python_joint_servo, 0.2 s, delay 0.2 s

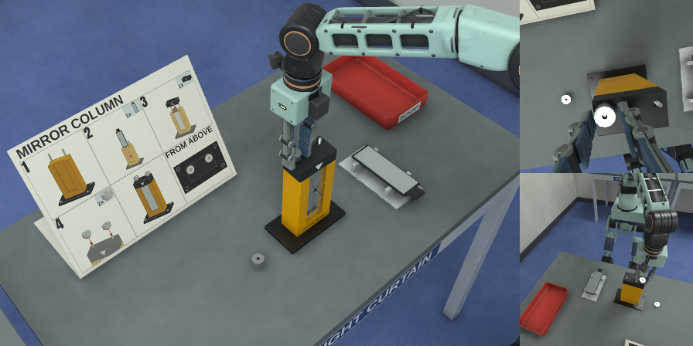R joints -9 49 15 59 -12 73 20, 639 181 242, 1 0 -100, 5 -100 1, 33. Torso joints 359. Base. Camera 85 799 1128, 48 -45 -75, -69 -73 0
arm.servo_j([-0.163, 0.849, 0.263, 1.030, -0.213, 1.281, 0.346])
arm.gripper.move(0.033)
torso.move(0.359)
base.move(0.000, 0.000, 0.000)

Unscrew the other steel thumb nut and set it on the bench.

arm.servo_j([-0.247, 0.843, 0.093, 1.025, -0.078, 1.272, 1.186])
torso.move(0.357)
